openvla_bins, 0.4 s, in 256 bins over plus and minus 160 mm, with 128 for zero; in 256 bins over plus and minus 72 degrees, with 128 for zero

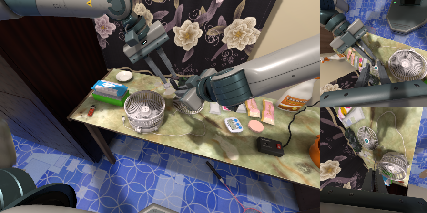R 77 -58 572, -30 -6 95, -64 75 -16, 11. L 29 -107 526, 51 57 64, -84 48 24, 28. Base. Head 17 48. Camera 614, 0 -66 -75

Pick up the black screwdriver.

128 128 128 128 128 128 14 141 141 144 128 127 127 56 128 128 128 128 128
